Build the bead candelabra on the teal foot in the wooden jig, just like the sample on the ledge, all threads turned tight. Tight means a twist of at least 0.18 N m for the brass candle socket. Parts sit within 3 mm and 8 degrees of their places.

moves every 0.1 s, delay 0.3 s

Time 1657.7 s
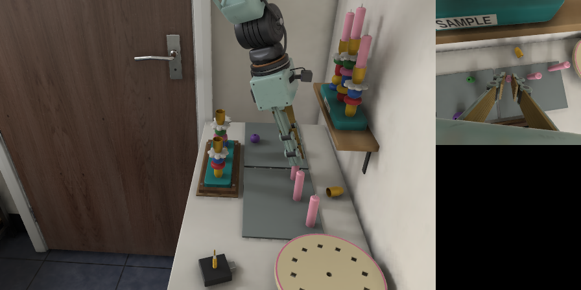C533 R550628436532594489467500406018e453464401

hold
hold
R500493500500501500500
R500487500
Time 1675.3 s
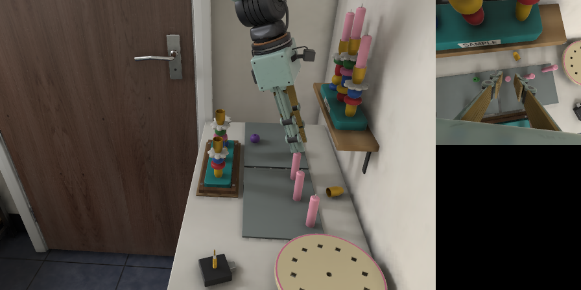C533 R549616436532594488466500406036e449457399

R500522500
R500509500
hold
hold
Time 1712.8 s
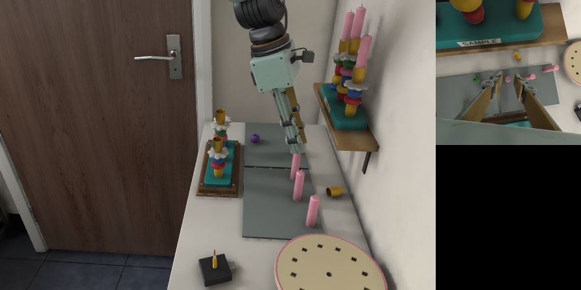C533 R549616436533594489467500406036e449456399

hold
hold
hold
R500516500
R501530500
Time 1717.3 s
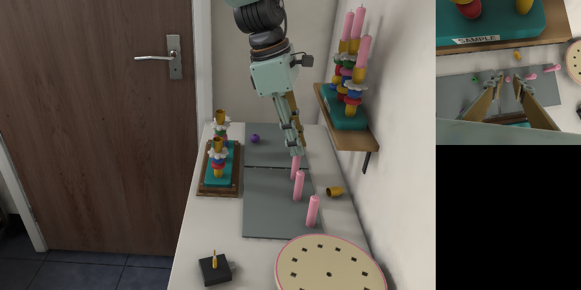C533 R549617436533594489467500406036e449457399

hold
hold
hold
R501515500
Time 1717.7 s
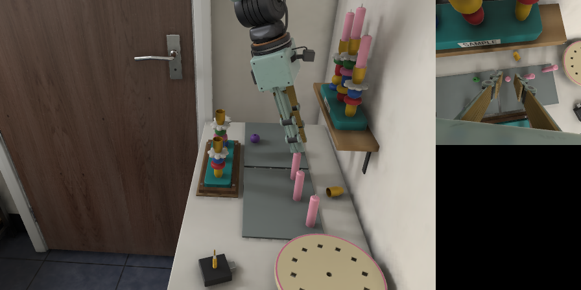C533 R549616436532594489467500406036e449456399

R501529500
R501533500
R500522500
R500510501
hold
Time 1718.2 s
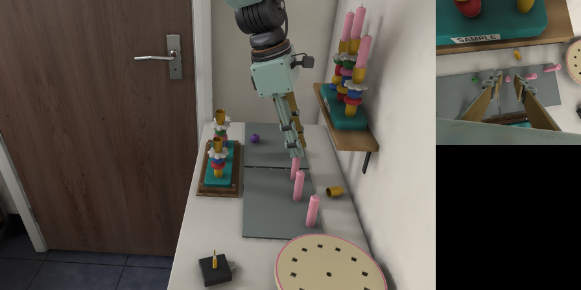C533 R550625436532594488467500406036e452462401

hold
R500499499500500500478
hold
hold
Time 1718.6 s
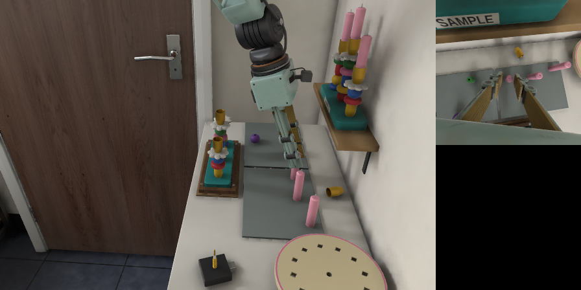C533 R550628436532594489467500406036e453464401

hold
hold
hold
hold
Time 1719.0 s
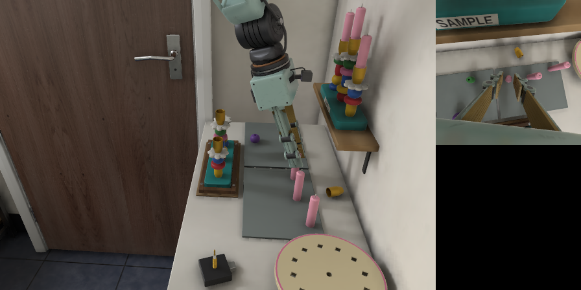C533 R550628436532594489467500406020e453464401

R500500500500500500493
R500500500500500500504
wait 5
R500491500
R500484500
R499490500
R500504500
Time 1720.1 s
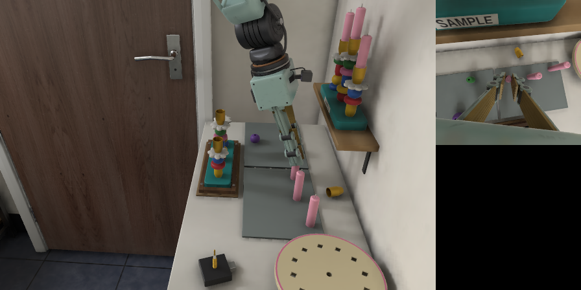C533 R550626436533594489467500406018e452463401

R501512500
R501510500
R500506501
hold
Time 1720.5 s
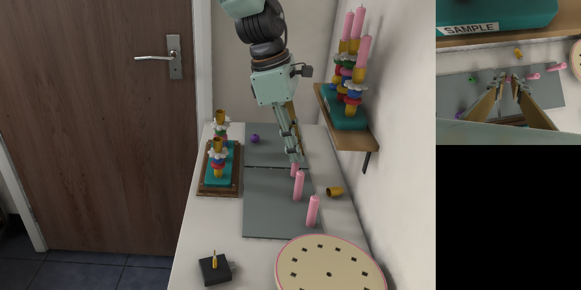C533 R550626436532594488467500406018e452463401

hold
hold
R500501499500500500511
R500500500
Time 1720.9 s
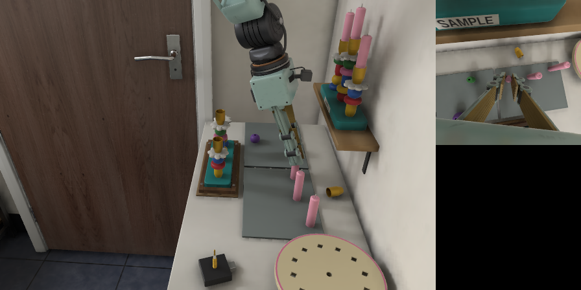C533 R550628436532594489467500406018e453464401

R500500500
hold
hold
hold
hold
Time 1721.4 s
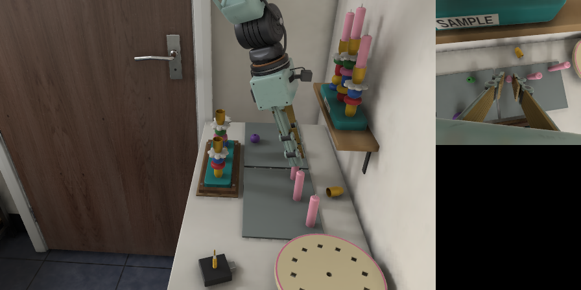C533 R550628436532594489467500406030e453464401

hold
R500483500
R500468500500500500506
R499467500
R500481500
R500493500
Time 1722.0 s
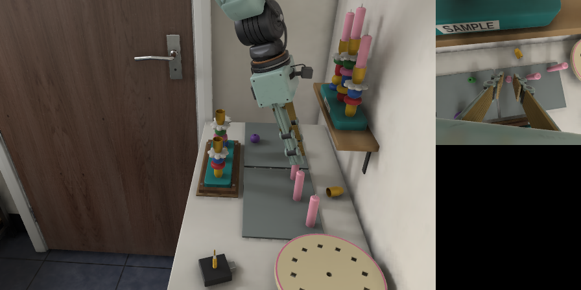C533 R550621436533594489467500406032e450460400

hold
hold
hold
hold
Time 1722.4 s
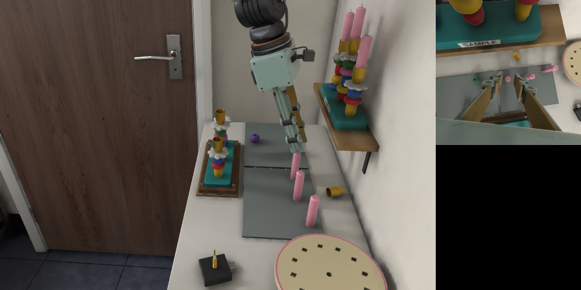C533 R549616436532594489467500406036e449456399

hold
R500515500
R500529500
R501533500
R500523499
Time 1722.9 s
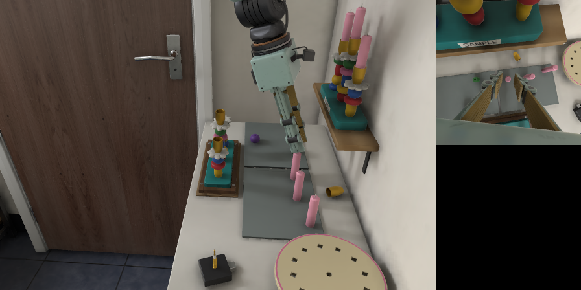C533 R549617436532594489467500406036e449458399

R500510500501500500500
hold
hold
R499500500500500500478
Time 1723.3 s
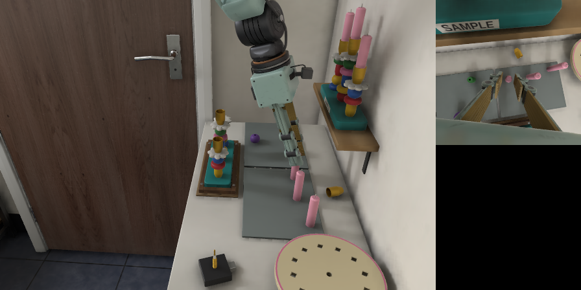C533 R550628436532594489467500406036e453464401

hold
R500500500
hold
hold
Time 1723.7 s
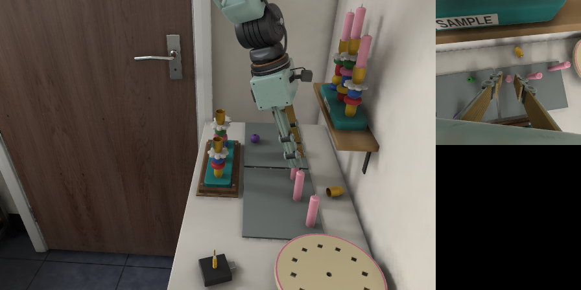C533 R549628436532594489467500406036e453464401

hold
hold
R500500500500500500493
R500500500500500500504
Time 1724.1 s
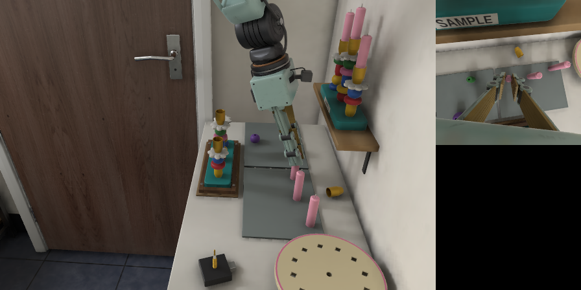C533 R549628436532594489467500406019e453464401

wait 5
R500491500
R500484500
R499490500
R500504500
R501512500
R500510500
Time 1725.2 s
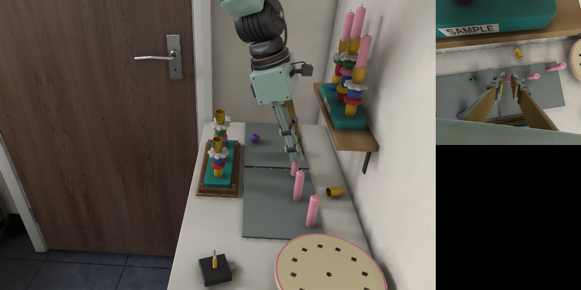C533 R549624436532594489467500406019e451461400

R500506500
hold
hold
R500500500
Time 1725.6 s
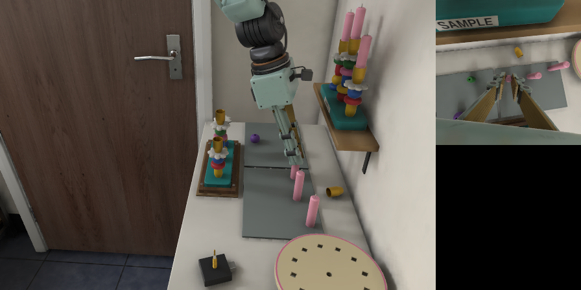C533 R550628436532594489467500406019e453464401

R500501500500500500511
hold
R500500500
hold
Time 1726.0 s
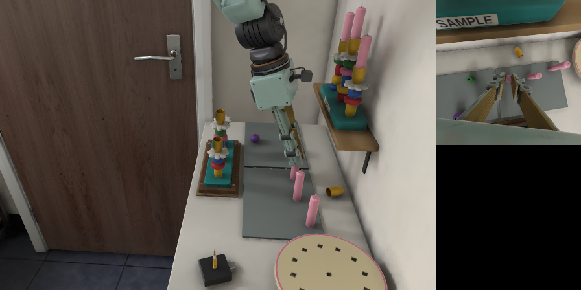C533 R549628436532594489467500406023e453464401

hold
hold
hold
hold
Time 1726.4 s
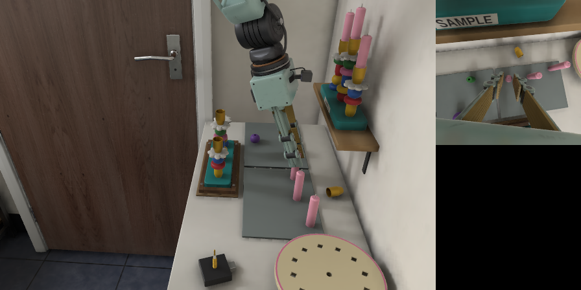C533 R549628436532594489467500406030e453464401

hold
hold
R500483500
R500467500500500500506
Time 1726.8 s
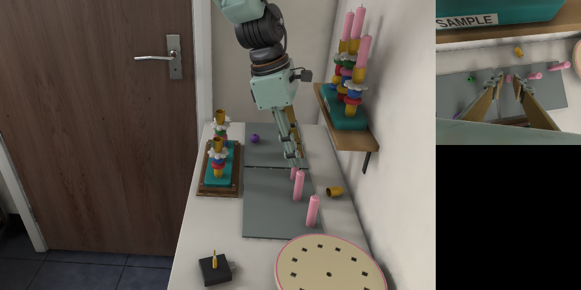C533 R549628436532594489467500406030e453464401

R499466500
R500481500
R500494500
hold
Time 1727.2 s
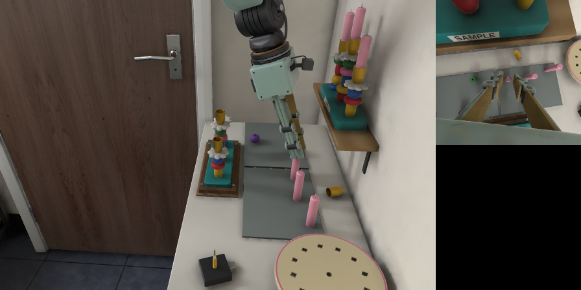C533 R549617436532594489467501406036e449457399

hold
hold
hold
hold
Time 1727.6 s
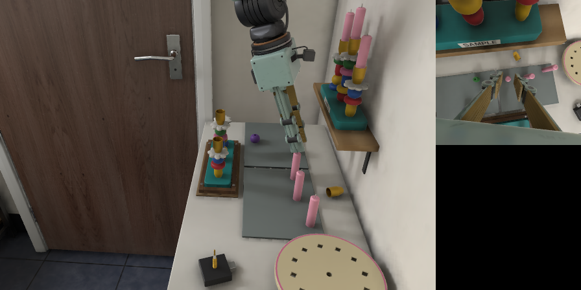C533 R549616436532594489467500406036e449456399

R501515500
R501529500
R501533499
R499522499
R500510500
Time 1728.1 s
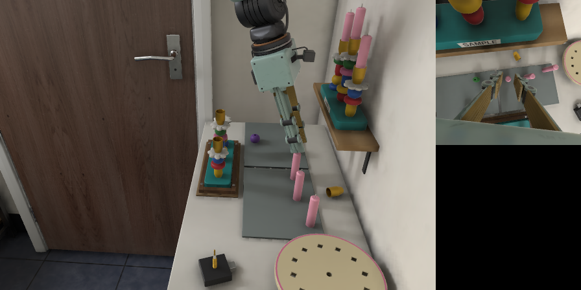C533 R549620436532594489467500406036e451460400

hold
hold
R499499500500500500478
hold
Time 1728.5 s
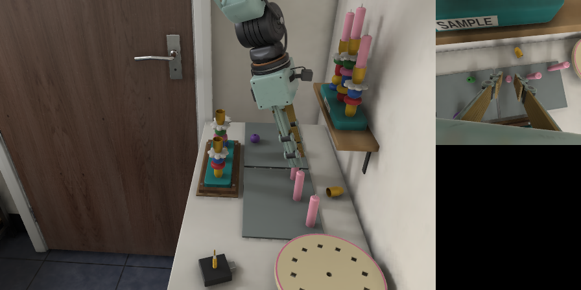C533 R550628436532594489467500406036e453464401

hold
hold
hold
hold
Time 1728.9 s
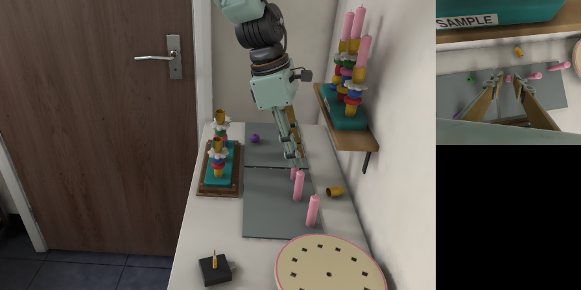C533 R549628436532594489467500406020e453464401

R500500500500500500493
R500500500500500500504
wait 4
R500491500
R500484500
R500490500
R501504500
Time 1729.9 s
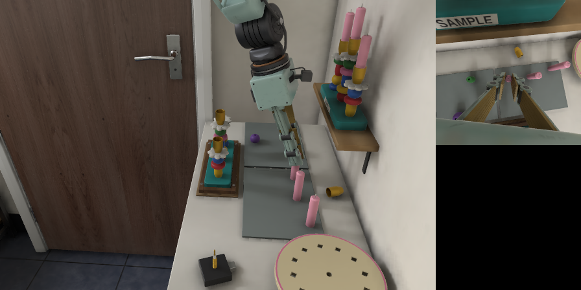C533 R550626436532594489467500406018e452463401

R501512500
R500510500
hold
R500502500
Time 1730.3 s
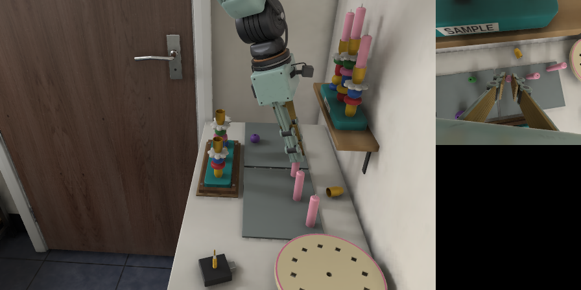C533 R550627436532594489467500406018e452463401

hold
hold
R500501500500500500511
hold
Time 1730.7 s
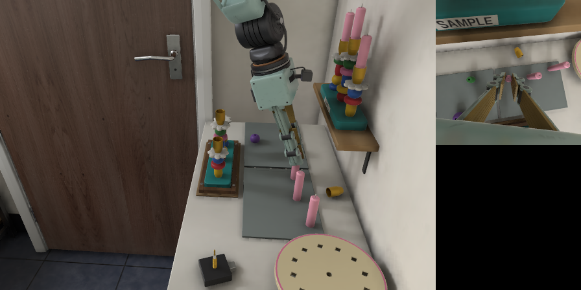C533 R550628436532594489467500406018e453464401

hold
hold
hold
hold
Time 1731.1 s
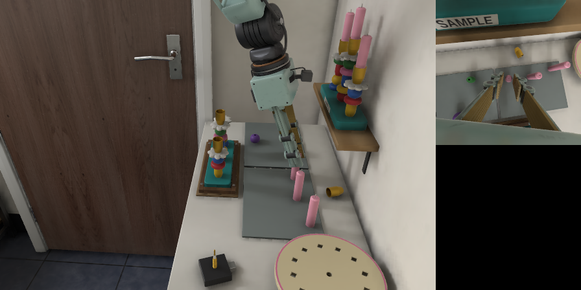C533 R550628436532594489467500406030e453464401

hold
hold
hold
hold
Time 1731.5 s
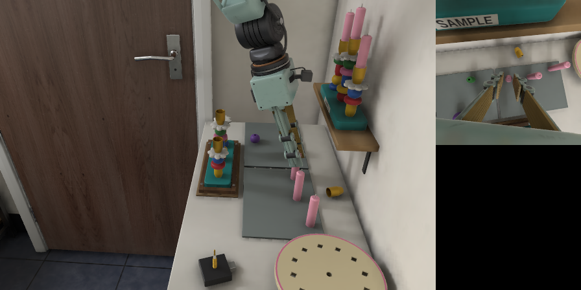C533 R550628436532594489467500406030e453464401

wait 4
R500483500
R500468500500500500506
R499466500
R500481500
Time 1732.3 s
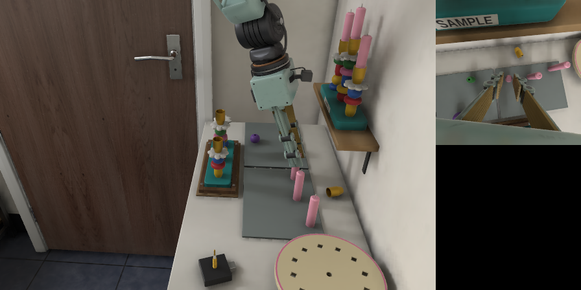C533 R550623436532594489467500406030e452462401

R500493500
hold
hold
R500501500
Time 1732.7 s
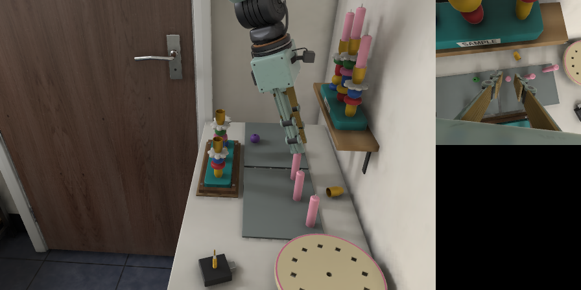C533 R549616436532594489467500406036e449456399

hold
hold
R500515500
R501530500
R501533500
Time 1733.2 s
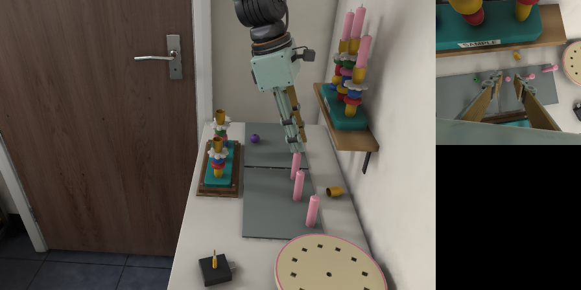C533 R549616436532594489467500406036e449456399

R500522499
R500509500
R500505500
hold
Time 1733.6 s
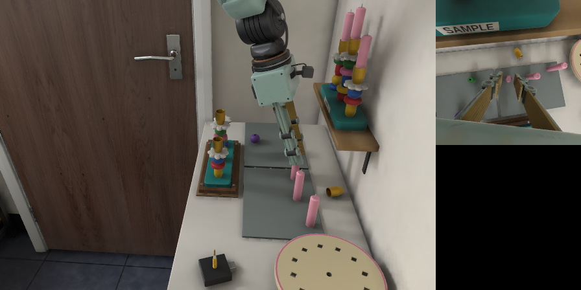C533 R550627436532594488467500406036e453463401

R500499500500500500478
hold
R500500500
hold
